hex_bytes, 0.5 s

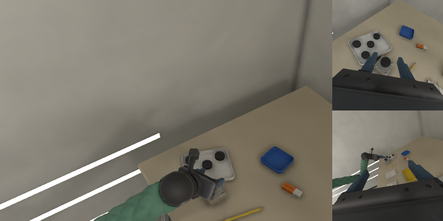R 389 814 338, -45 16 88, 88 26 40, 110. L 47 994 753, 47 63 63, 80 0 -60, 56. Camera 1102, -6 68 73, 100 9 0

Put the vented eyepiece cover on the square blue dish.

8008008008008008000007A48038818008008007DA
